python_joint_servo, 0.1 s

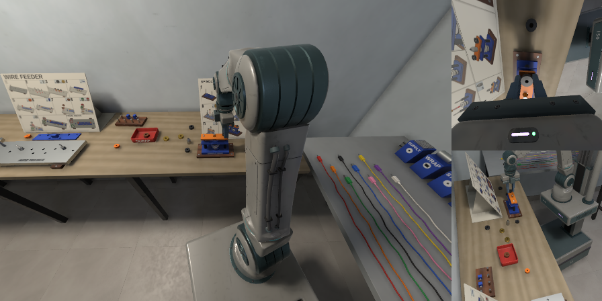R joints -4 9 -11 107 2 63 90, 486 -47 117, 0 0 -100, -99 15 0, 24. Torso joints 344. Camera -1 124 556, 64 -23 -73, -33 -94 0
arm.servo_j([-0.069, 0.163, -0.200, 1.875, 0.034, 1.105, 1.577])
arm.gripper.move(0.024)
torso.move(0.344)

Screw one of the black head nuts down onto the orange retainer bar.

arm.servo_j([-0.113, 0.163, -0.248, 1.877, 0.042, 1.106, 2.050])
arm.gripper.move(0.000)
